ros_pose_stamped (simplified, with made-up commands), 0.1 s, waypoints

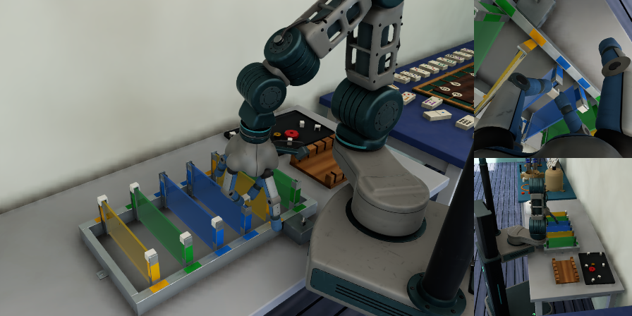R 332 90 130, 10 -5 -99, 38 93 -1, 11, tips 0 -15 156, 98 0 155, 0 16 156, -97 0 156. Base. Camera 1 741 692, 40 -74 -54, -87 -49 2
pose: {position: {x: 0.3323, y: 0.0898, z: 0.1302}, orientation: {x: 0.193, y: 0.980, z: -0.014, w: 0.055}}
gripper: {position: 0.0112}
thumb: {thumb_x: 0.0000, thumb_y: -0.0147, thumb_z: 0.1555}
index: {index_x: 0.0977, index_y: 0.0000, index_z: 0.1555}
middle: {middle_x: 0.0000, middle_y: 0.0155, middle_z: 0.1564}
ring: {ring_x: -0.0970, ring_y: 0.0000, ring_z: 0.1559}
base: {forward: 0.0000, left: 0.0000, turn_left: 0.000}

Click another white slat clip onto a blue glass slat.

pose: {position: {x: 0.3318, y: 0.0907, z: 0.1254}, orientation: {x: 0.187, y: 0.981, z: -0.010, w: 0.056}}
gripper: {position: 0.0008}
thumb: {thumb_x: 0.0000, thumb_y: 0.0069, thumb_z: 0.1421}
index: {index_x: 0.0976, index_y: 0.0000, index_z: 0.1555}
middle: {middle_x: 0.0000, middle_y: -0.0218, middle_z: 0.1271}
ring: {ring_x: -0.0973, ring_y: 0.0000, ring_z: 0.1555}
base: {forward: 0.0002, left: 0.0000, turn_left: -0.001}
